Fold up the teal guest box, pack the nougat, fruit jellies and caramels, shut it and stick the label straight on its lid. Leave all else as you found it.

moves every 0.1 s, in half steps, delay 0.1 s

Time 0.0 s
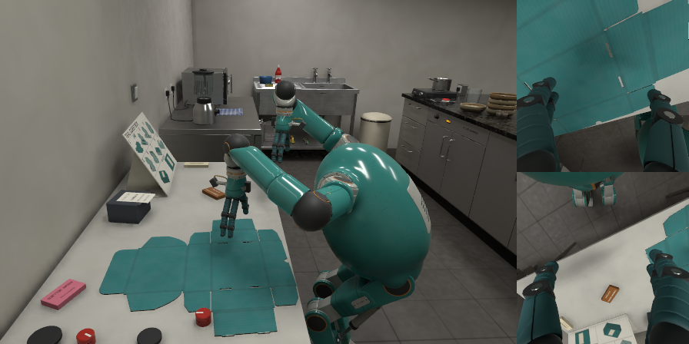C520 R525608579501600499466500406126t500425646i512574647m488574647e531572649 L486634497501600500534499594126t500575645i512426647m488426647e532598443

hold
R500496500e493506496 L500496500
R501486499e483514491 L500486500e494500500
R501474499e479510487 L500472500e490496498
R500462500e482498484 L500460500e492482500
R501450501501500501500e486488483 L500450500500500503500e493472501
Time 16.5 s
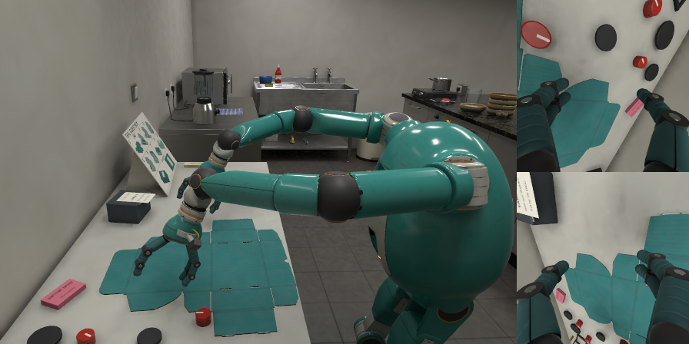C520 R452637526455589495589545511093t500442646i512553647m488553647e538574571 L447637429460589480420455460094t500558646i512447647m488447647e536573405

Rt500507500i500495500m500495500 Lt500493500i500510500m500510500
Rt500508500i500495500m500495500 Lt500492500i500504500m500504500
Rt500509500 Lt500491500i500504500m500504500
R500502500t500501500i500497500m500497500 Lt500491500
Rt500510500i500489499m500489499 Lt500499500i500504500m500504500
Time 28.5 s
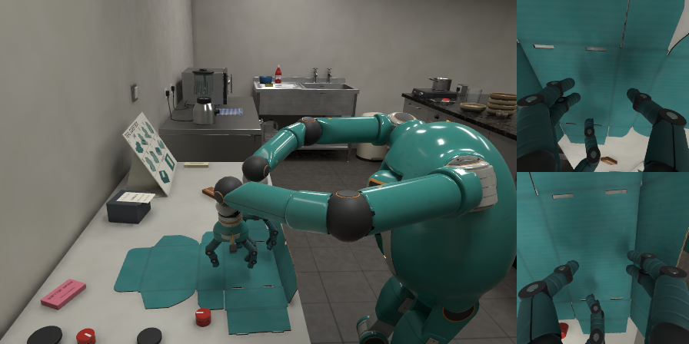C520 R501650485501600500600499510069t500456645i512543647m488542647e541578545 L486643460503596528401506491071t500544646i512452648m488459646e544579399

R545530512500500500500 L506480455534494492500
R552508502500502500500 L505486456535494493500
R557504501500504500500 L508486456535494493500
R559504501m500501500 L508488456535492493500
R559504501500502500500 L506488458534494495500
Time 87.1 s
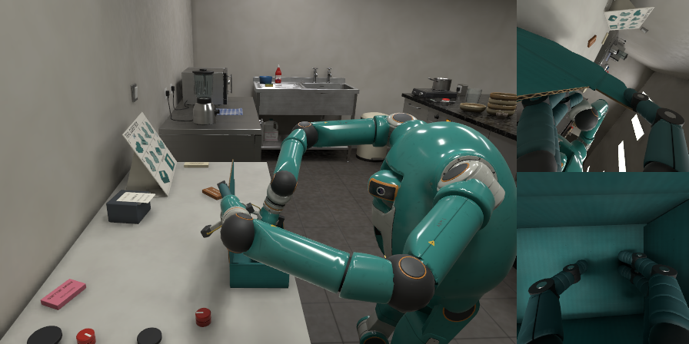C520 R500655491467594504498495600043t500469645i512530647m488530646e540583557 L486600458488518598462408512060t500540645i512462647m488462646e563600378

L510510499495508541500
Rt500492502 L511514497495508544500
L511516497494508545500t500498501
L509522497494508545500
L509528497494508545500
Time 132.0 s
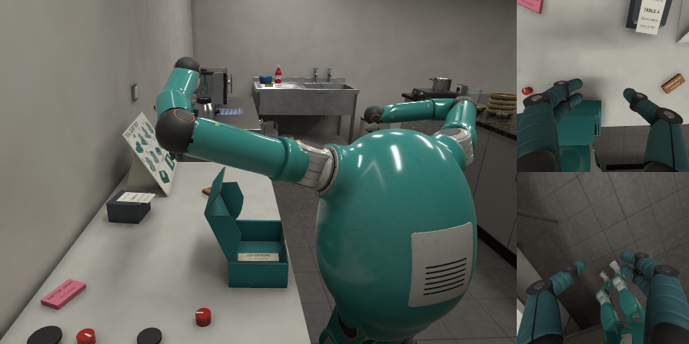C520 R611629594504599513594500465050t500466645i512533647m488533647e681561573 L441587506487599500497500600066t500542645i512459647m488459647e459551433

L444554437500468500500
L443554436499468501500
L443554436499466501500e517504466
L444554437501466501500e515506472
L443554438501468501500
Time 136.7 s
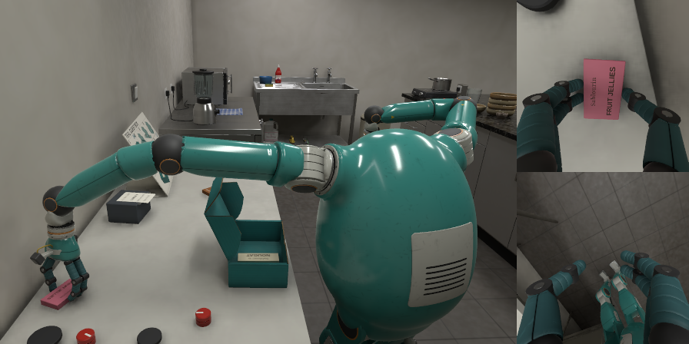C520 R612629594504599513594500465050t500466645i512533647m488533647e681561573 L380656441495599487406500534053t500536646i512465646m488465646e451566447

Lt500483496i500512498m500512498
Lt500483496i500513498m500513498
Li500514498m500515497
Lt500484496
hold
Lm500514498
hold
L499500501
L499488501
L500468500
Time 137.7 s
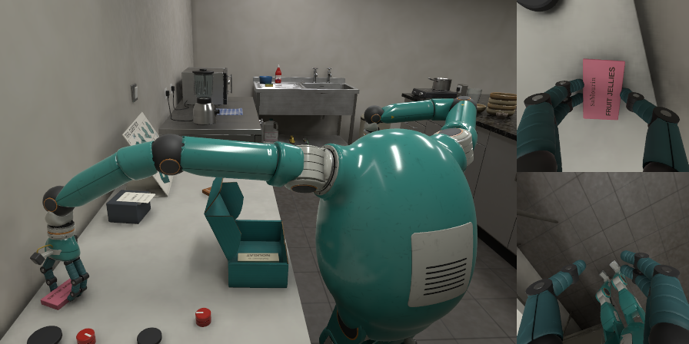C520 R612629594505599513594500465050t500466645i512533647m488533647e681561573 L380656442495599487406500534050t500533645i512466646m488466646e451566447

L501444499
L506428503500502500500
L528434529501512499500
L550448557501524499500
L560450570500532500500
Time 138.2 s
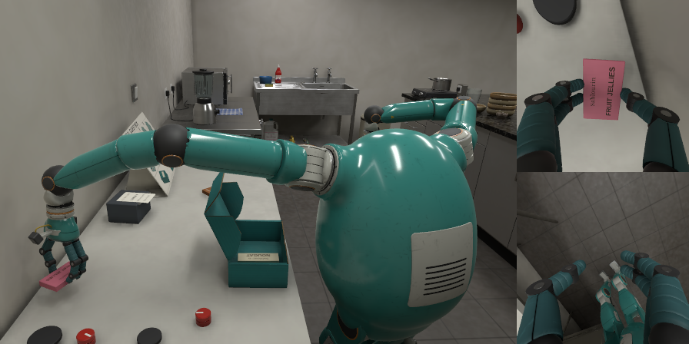C520 R612629594505599513594500465050t500466645i512533647m488533647e681561573 L384640446495599488409500541050t500533645i512466646m488466646e457555435

L558448569500532500500
L560448570500532500500
L561452569499532499500
L561452569499532499500
L561452572500532497500e510498485
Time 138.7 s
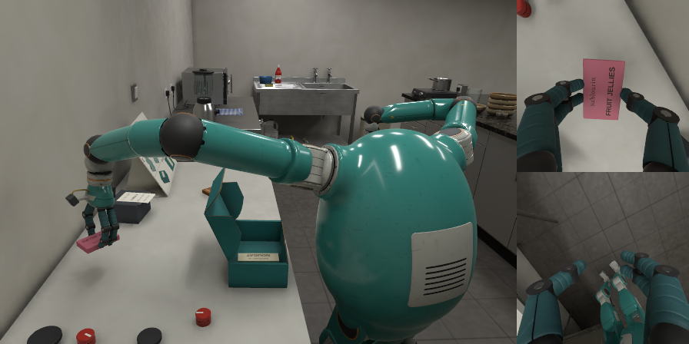C520 R612629594505599513594500465050t500466645i512533647m488533647e681561573 L401626465490599489426500567050t500533645i512466646m488466646e464549425

L560452570501530499500
L560450570501530499500
L561450569500530497500
L561452572500532497500
L561452572500532500500
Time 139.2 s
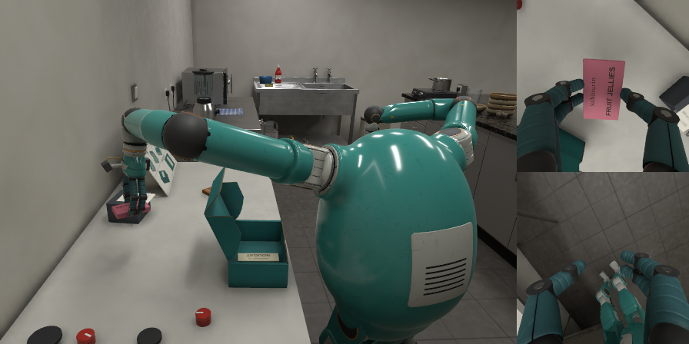C520 R612629594505599513594500465050t500466645i512533647m488533647e681561573 L418612484488599493449500586050t500533645i512466646m488466646e464549425

L561450572500532500500
L560450570500530497500
L560452570500530497500
L561452569500532500500
L561452569500532500500
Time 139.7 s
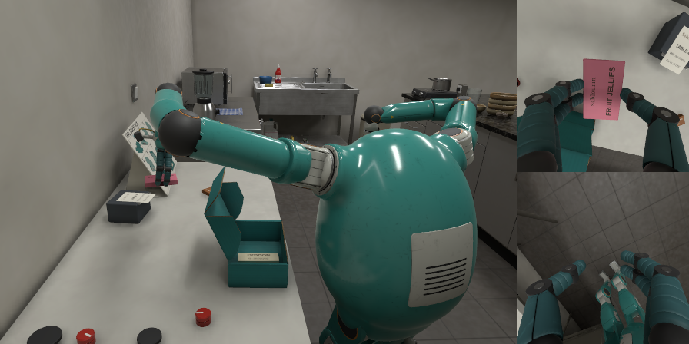C520 R612629594505599513594500465050t500466645i512533647m488533647e681561573 L435598503486599497477500597050t500533645i512466646m488466646e459550434

L566454570501532499500
L568462567500532497500
L578478560499534499500
L588498551500534500500
L593514541500532500500
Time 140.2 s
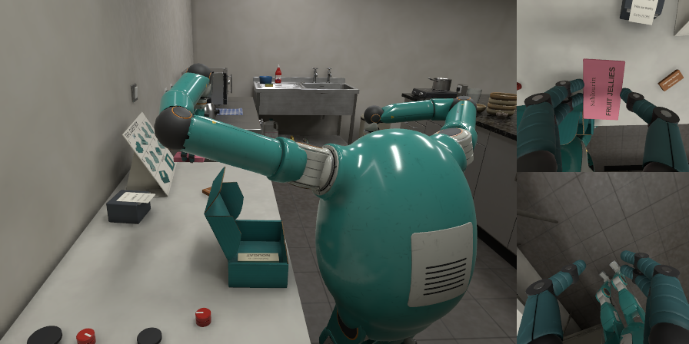C520 R612629594505599513594500465050t500466645i512533647m488533647e681561573 L455589521486599501509500600050t500533645i512466646m488466646e454551450

L596524535501532499500e495498541
L596528532501532499500
L597526534500532500500
L597528534499532499500
L594528534500532497500
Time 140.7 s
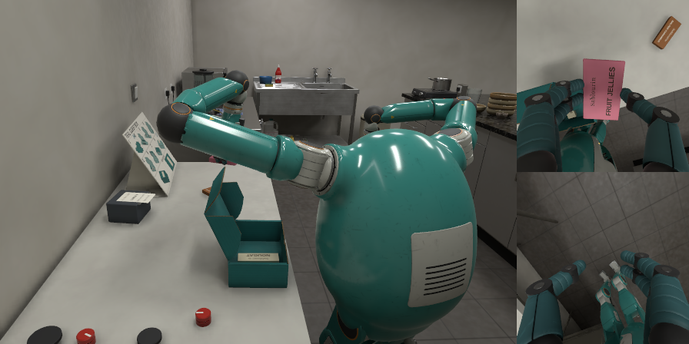C520 R612629594505599513594500465050t500466645i512533647m488533647e681561573 L482595530486599505539501592050t500533645i512466646m488466646e452552466

L596528532500532497500e505502576
L596528532501530499500
L596528532500530500500
L596530532500532500500
L596528532501532499500
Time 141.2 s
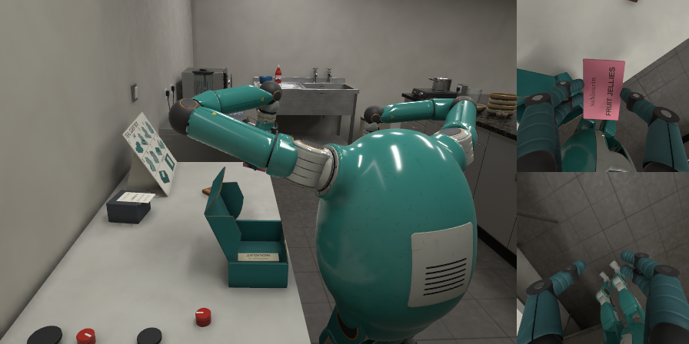C520 R612629594505599513594500465050t500466645i512533647m488533647e681561573 L508604539489599508564501577050t500533645i512466646m488466646e457554491

L599528532500532497500
L596528532500532500500e548510593
L594528531500532500500e555508588
L596528532501532499500e561512583
L596528532501532499500
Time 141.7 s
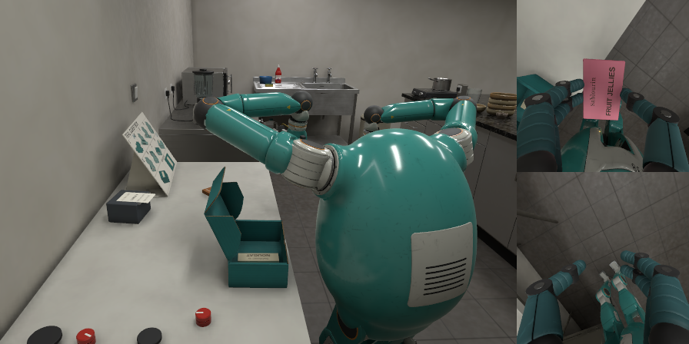C520 R612630594505599513594500465050t500466645i512533647m488533647e681562573 L535612548492599511585501553050t500533645i512466646m488466646e471557517

L594526531501532499500
L589526528500528500500
L554516518500518500500
L517504506
hold
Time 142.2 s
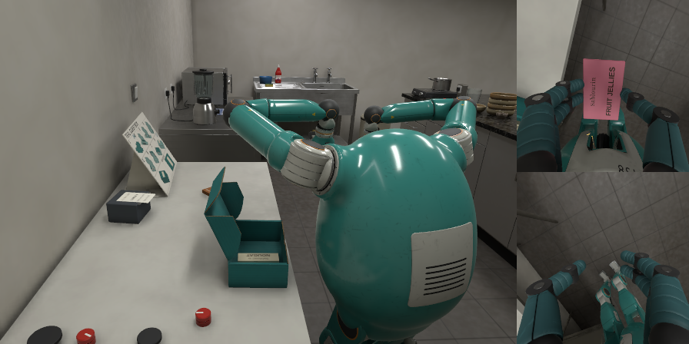C520 R612630594505599513594500465050t500466645i512533647m488533647e681561573 L555617555495599513595501532050t500533645i512466646m488466646e485561530

hold
hold
hold
B500500502
L500500500 B500499507
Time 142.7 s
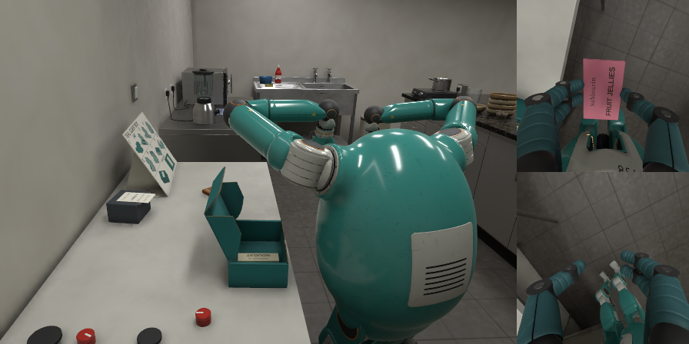C520 R612629594504599513594500465050t500466645i512533647m488533647e681561573 L555617554495599513595500532050t500533645i512466646m488466646e484561529

B500498515
B500497524
B500497532
B500496539
B500495546
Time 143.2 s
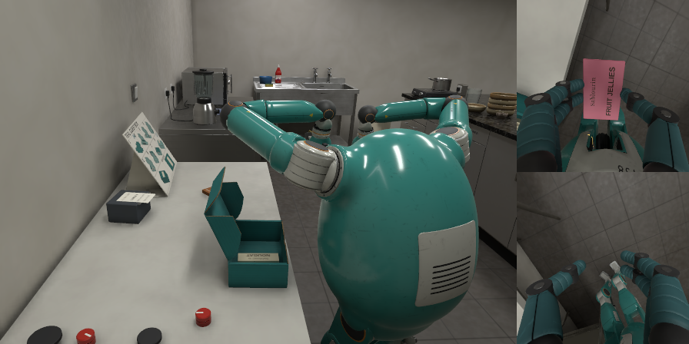C520 R603629596503599514596500473050t500466645i512533647m488533647e672561582 L550617552494599513592500540050t500533645i512466646m488466646e481561519

B500494553
B500494559
B501493564
B501492569
B500492573
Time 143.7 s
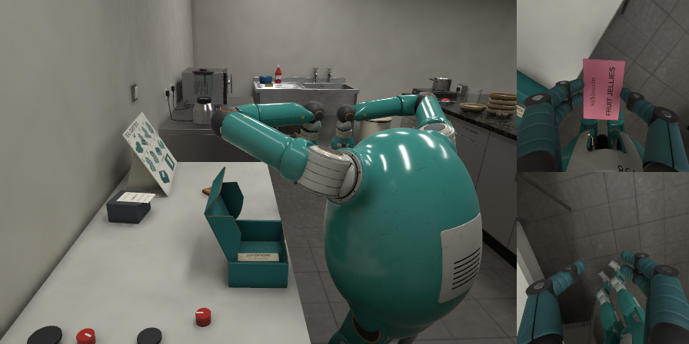C520 R579629598500599514600500495050t500466645i512533647m488533647e648561601 L537617543492599511580500559050t500533645i512466646m488466646e477561495

B500492576
B501492578
B501491580
B501491581
B500491581
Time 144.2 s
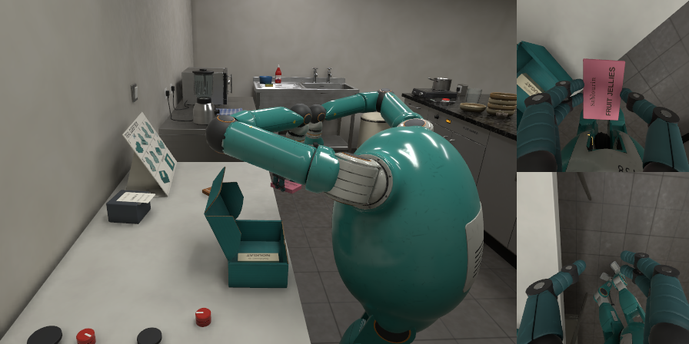C520 R547629592496599513597500525050t500466645i512533647m488533647e612561615 L523617527489599508559500581050t500533645i512466646m488466646e481561463

B500492581
B501492579
B501492577
B500492574
B500492570
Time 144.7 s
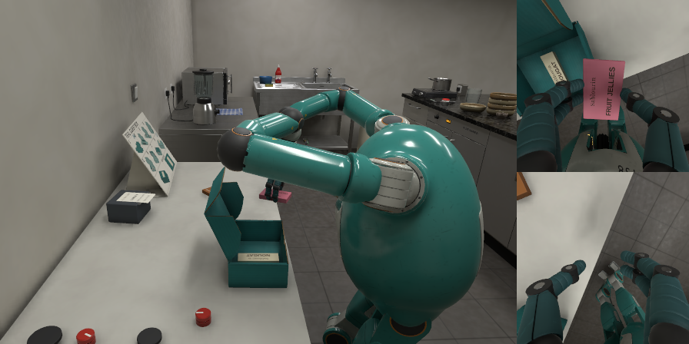C520 R519629577492599512585500553050t500466645i512533647m488533647e574561618 L515617508487599504532500595050t500533645i512466646m488466646e494561434

B500493565
B501494560
B501494554
Lt500485497i500514497m500514497 B500494547
B500496540
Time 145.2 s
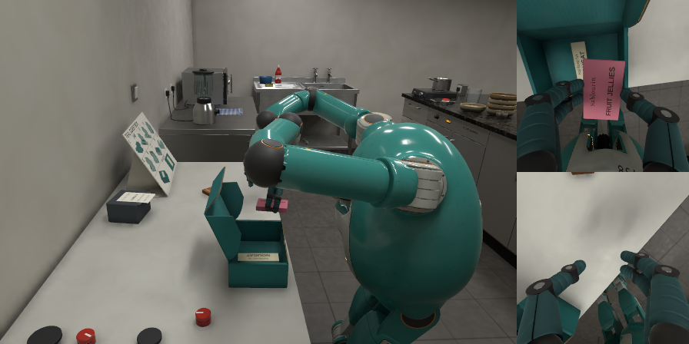C520 R500629559490599510570500571050t500466645i512533647m488533647e546561613 L513617492486599501509500600050t500533645i512466646m488466646e508561416

B500497533
B500497525
B500498517
B500499509
hold
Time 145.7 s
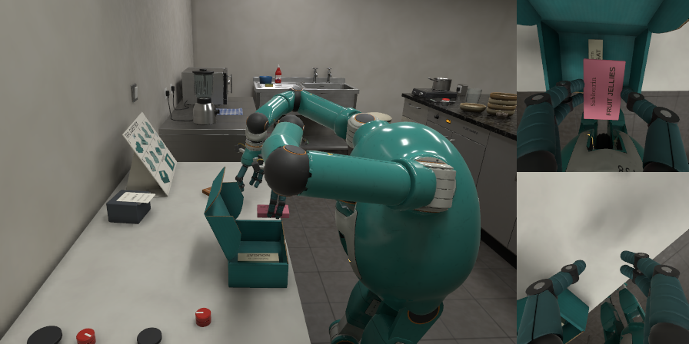C520 R494629551489599509563500578050t500466645i512533647m488533647e536561610 L513617485486599500499500600050t500533645i512467646m488467646e515561410

hold
hold
hold
L489528494
L479556487
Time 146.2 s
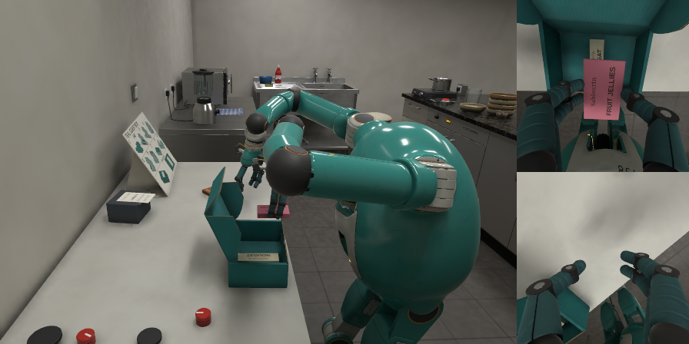C520 R494629551489599508562500578050t500466645i512533647m488533647e536561610 L513620484486599500499500600050t500533645i512467646m488467646e515562409

L476568484
L478560486
L486538491
hold
hold
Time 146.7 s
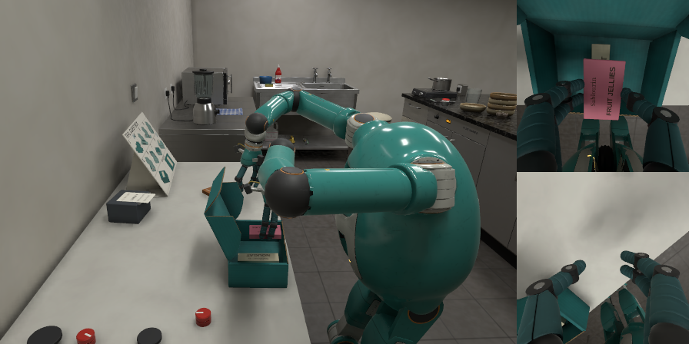C520 R494629551489599508562500578050t500466645i512533647m488533647e536561610 L508632481486599500499500600050t500533645i512467646m488467646e515570407

hold
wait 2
L483526497
L469554494
L476570495
L490572498
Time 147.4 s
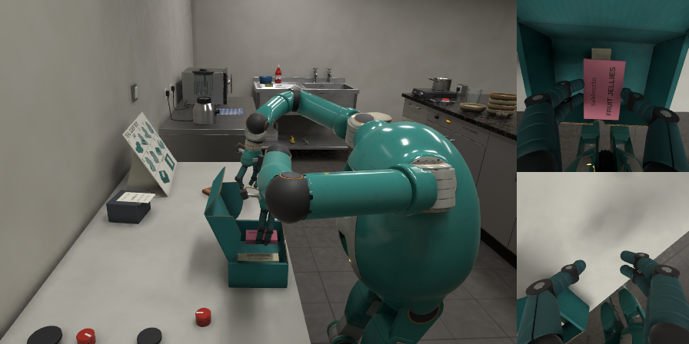C520 R494630551489599509562500578050t500466645i512533647m488533647e536561610 L504640481486599500499500600050t500533645i512467646m488467646e515576406

L497558500
L500536500
L500518500
L500506500500502500500
hold
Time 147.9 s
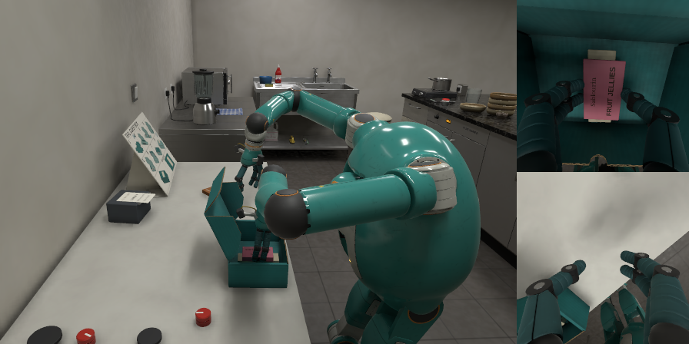C520 R494629551489599508562500578050t500466645i512533647m488533647e536561610 L503650481486599500499500600050t500533645i512467646m488467646e515582406

hold
R476510529500502500500t500495500i500504500m500504500 Lt500488497i500510498m500510498
R454520559500504500500t500492500i500507500m500507500 L500504500t500496500i500503500m500503500
R447524571500506500500 L500502500t500501500i500499500m500499500
R447522571500506500500 Lt500502500i500498500m500498500
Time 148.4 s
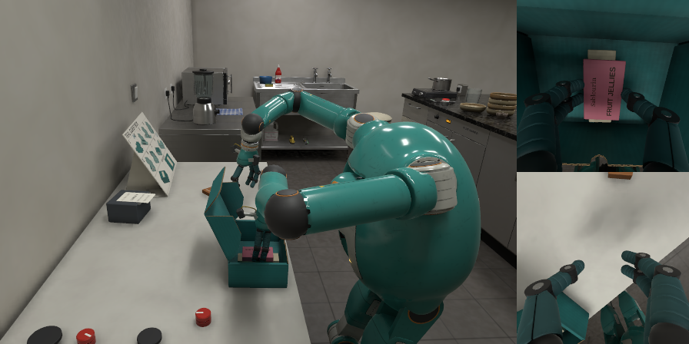C520 R488632559489599509564500577059t500461645i512537647m488537647e538563612 L503650481486599500500500600051t500534645i512466646m488466646e515582406

R445522570500506500500 L500498500t500503500i500497500m500497500
R447524569500506500500 L501488501t500504500i500496500m500496500
R447524569500506500500 L504460501t500506500i500495500m500495500
R448524567500506500500 L510436499
R450522569i500501500 L523426500t500503500
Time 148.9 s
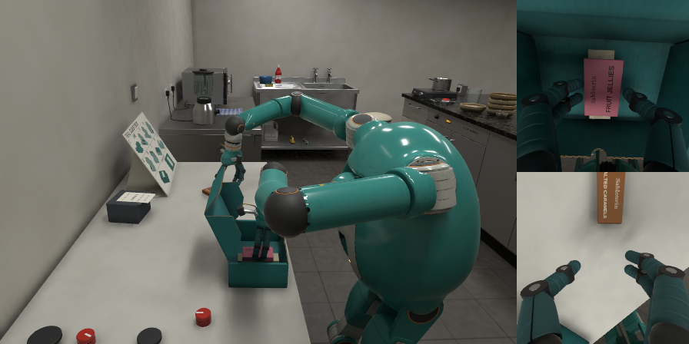C520 R472639578490599509568500573064t500459645i512540647m488540647e538568613 L504645481486599500500500600061t500540645i512461646m488461646e515577406

R450524569501504501500 L533430493
R448524567501506501500 L525450456i500499501e519460456
R452524563501506499500 L510470415
R470514535500504500500 L503478397
R490502510 L503480394
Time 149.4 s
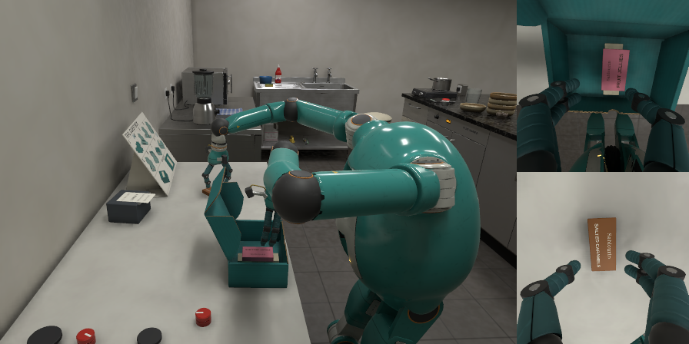C520 R459645596491599510572500570064t500459645i512540647m488540647e533573610 L509631468486599500500500600065t500542645i512459647m488460646e522568390

L499482395
L494486397
L479494401
L463504402
L449512407497498500500
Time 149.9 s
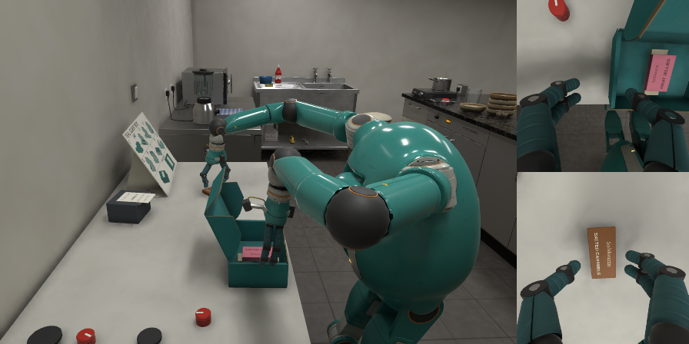C520 R458645597490599510572500569064t500459645i512540647m488540647e534573610 L506627440486599501500499600065t500542645i512459647m488460646e542565368

L446516419e537498475
L465512450
hold
hold
hold
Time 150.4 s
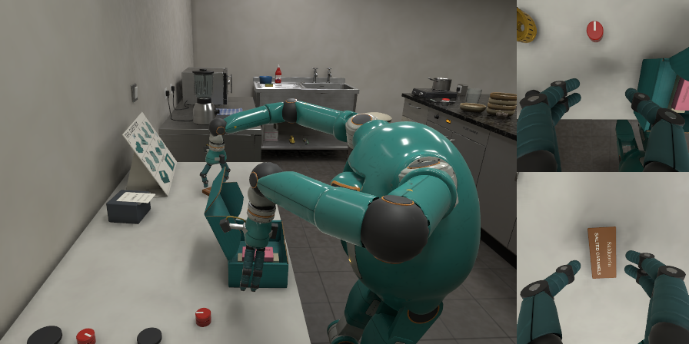C520 R458645597490599510572500569064t500459645i512540647m488540647e534573610 L497630426486599500499500600065t500542645i512459647m488460646e548565365

hold
hold
hold
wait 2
R497530500
R494556500 L500498500
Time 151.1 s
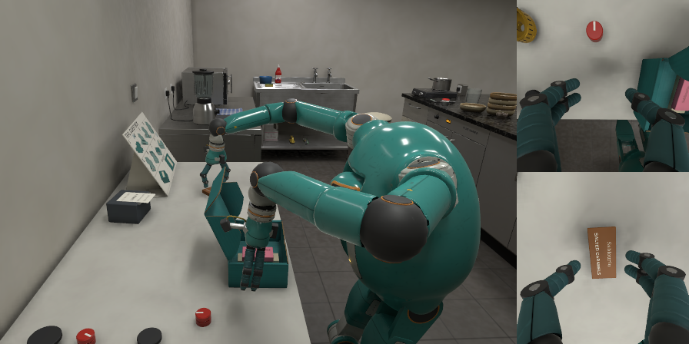C520 R458647597490599510572501569064t500459645i512540647m488540647e533574610 L497630426486599500499500600065t500542645i512459647m488460646e548565365

R496556501
R497538503e492510494
R500520500
hold
R501506499500500500500
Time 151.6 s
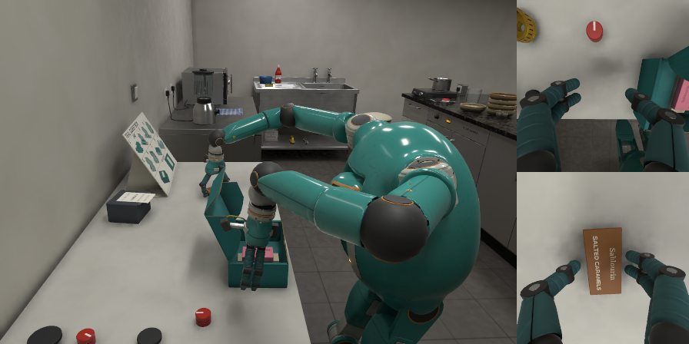C520 R457656597490599510572500569064t500459645i512540647m488540646e532577608 L497629426486599500499500600065t500542645i512459647m488460646e548565365

hold
Rt500504500i500496500m500496500
Rt500505500i500495500m500495500
hold
Rt500505501i500495500 L499500501
Rt500505501i500495500m500495501
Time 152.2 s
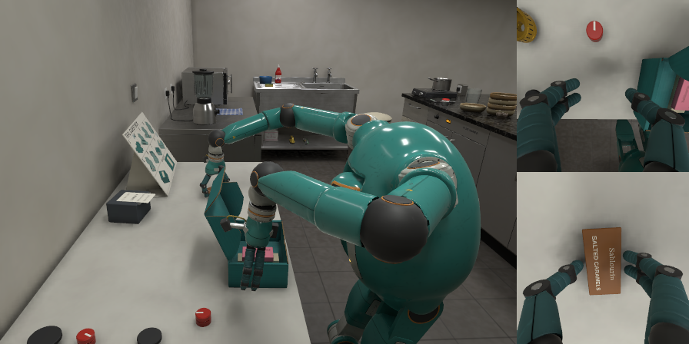C520 R458656597491599510572499569057t500464645i512536647m488539646e532577608 L497630427486599500499500600065t500542645i512459647m488460646e547565365

Rt500505500i500495500
Rt500506500i500495500m500500501
Rt500506499i500494499
Rt500504499i500497499m500497500
Rt500509497i500492498m500491499
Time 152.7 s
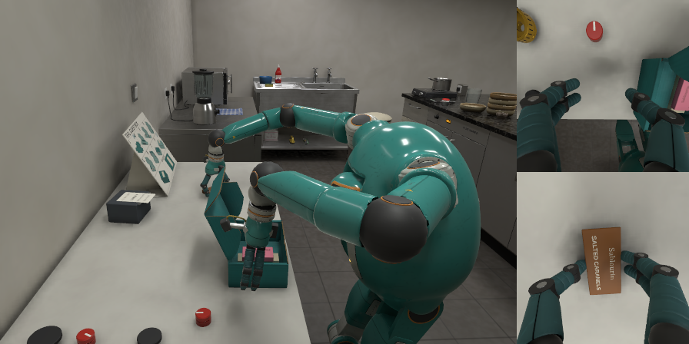C520 R457656597491599510572499569050t500469646i512532647m488539647e531577608 L497630427486599500499500600065t500542645i512459647m488460646e547565365

Rt500515496i500487497m500486498
Rt500516496i500485497m500485498
R499504499t500516496i500483496 L500500500
Ri500482496
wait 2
R499488499
R499468499
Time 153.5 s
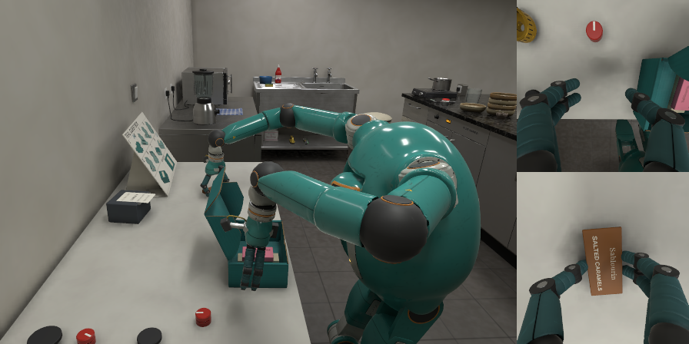C520 R458656597491599510572500569045t500471645i512532647m488533646e532577608 L497630427486599500499500600065t500542645i512459647m488460646e547565365

R500442500
R506430494
R525444465500494500500
R548466431500486500500
R558476419500482500500
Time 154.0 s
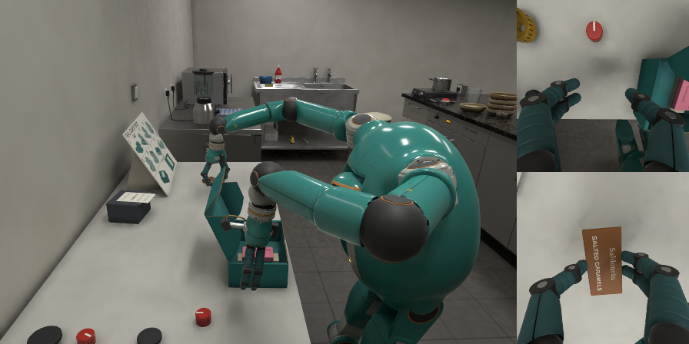C520 R461642591490599510570500572045t500471645i512532647m488533646e536569611 L497629427486599500499500600065t500542645i512459647m488460646e547565365

R556476417500482500500
R558478416500482500500
R559478415500482500500
R559478415500484500500
R558478416499484499500
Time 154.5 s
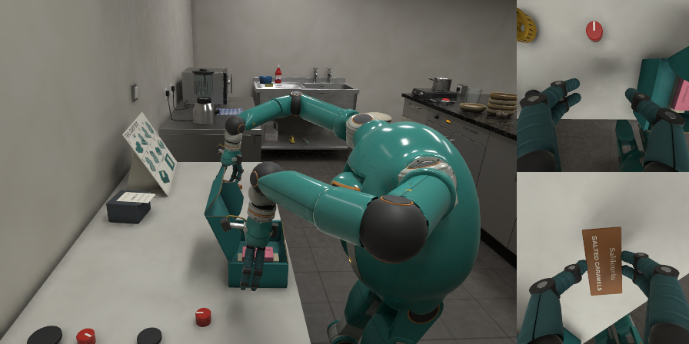C520 R478636568488599508556500583045t500471645i512532647m488533646e538565612 L497630427486599500499500600065t500542645i512459647m488460646e547565365

R558478416499482499500e485484484
R558478416499482499500e479482479
R559478415499482499500
R559476415500484500500
R558478413500484500500
